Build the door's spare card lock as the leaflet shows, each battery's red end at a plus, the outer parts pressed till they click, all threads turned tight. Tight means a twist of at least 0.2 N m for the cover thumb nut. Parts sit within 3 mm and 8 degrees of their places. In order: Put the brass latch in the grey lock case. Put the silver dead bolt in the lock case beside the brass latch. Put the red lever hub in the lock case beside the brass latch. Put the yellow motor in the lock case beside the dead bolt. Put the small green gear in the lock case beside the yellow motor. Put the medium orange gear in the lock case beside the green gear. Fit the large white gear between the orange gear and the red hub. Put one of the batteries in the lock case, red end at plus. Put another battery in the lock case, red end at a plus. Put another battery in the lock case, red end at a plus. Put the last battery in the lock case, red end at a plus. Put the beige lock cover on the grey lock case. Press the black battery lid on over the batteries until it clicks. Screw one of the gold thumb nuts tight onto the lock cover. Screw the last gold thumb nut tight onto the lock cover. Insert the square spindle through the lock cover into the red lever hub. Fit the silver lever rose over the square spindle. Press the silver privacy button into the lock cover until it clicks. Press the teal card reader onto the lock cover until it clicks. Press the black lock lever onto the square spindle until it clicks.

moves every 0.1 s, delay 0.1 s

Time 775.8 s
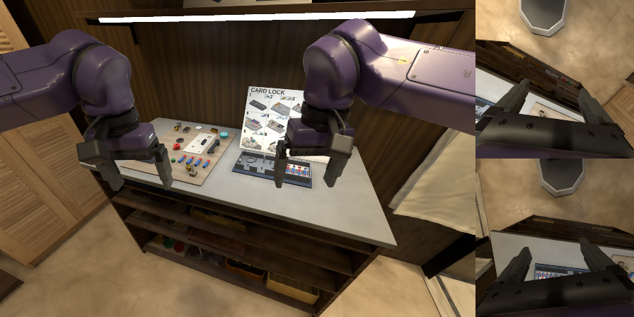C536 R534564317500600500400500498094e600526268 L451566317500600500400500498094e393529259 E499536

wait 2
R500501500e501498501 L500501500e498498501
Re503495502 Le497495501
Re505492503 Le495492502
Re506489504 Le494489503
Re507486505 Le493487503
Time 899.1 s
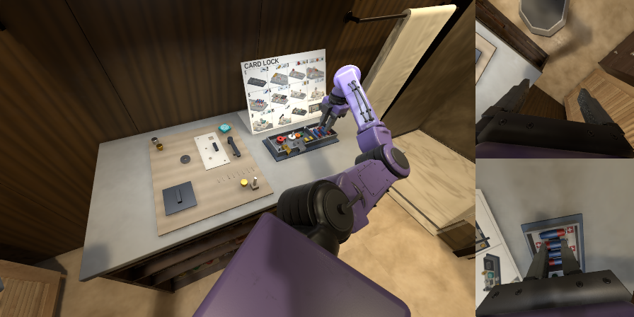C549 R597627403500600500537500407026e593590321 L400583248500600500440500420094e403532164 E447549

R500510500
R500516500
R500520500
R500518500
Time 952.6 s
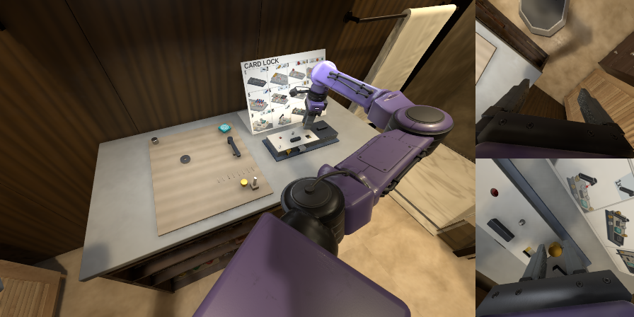C549 R576624404500600500493500600033e594563322 L400583248500600500440500420094e403532164 E447549

R500500500500425500500
R500500500500425500500e502518501
R500500500500426500500
R500500500500426500500
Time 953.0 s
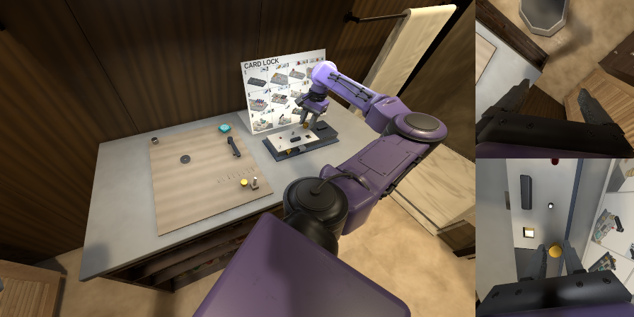C549 R576624404500600500423500564033e595568322 L400583248500600500440500420094e403532164 E447549

R500500500500426500500
R500500500500425500500
R500500500500425500500
R500500500500425500500
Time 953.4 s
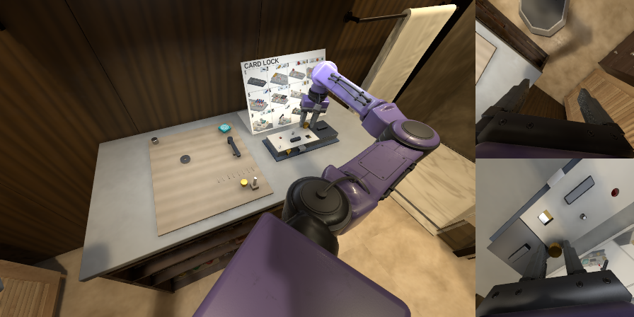C549 R576624404500600500400500490033e595572322 L400583248500600500440500420094e403532164 E447549

R500500500500426500500
R500500500500426500500
R500500500500426499500e499514500
R500500500500425499500
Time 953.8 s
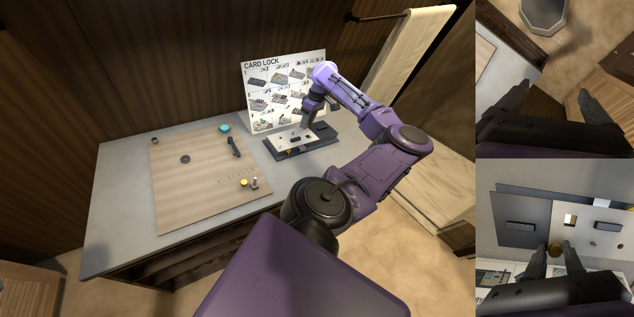C549 R576624404500600500437500422033e595576322 L400583248500600500440500420094e403532164 E447549

R499500500500425500500
R500500500500425500500
R500500500500426500500
R500500499500426500500e498514501
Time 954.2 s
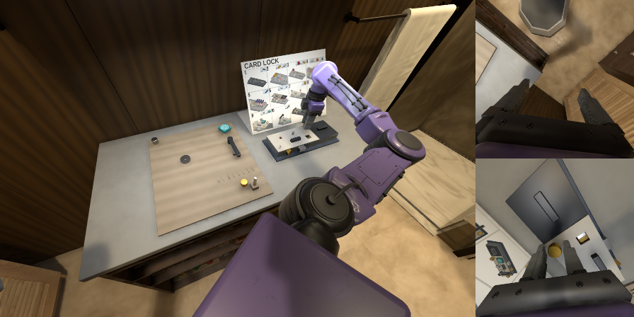C549 R576624404500600500502500400033e594579323 L400583248500600500440500420094e403532164 E447549

R500500499500426500500
R500500500500425500500
R500499500500425500500
R500500500500425500500e496515502
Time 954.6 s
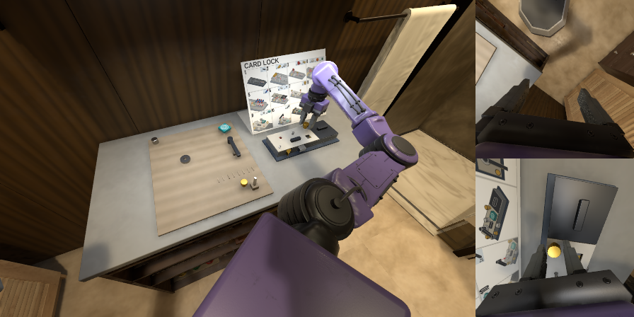C549 R576624404500600500580500439033e593584323 L400583248500600500440500420094e404532164 E447549

R500500500500429500500
R500500500500448500500
R500500500500469500500
hold
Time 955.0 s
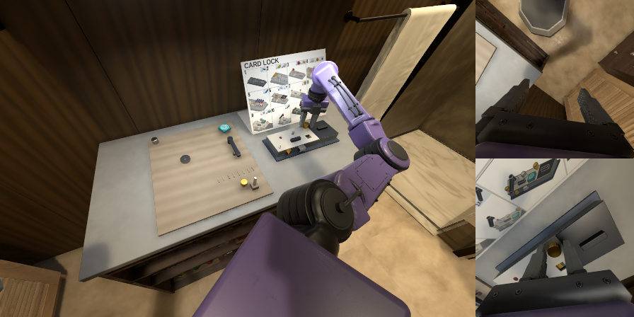C549 R576623404500600500600500495033e592587324 L400583248500600500440500420094e404532164 E447549

R500500500500496500466
hold
R500499500
hold
R500499500500504500500
R500499500500522500500
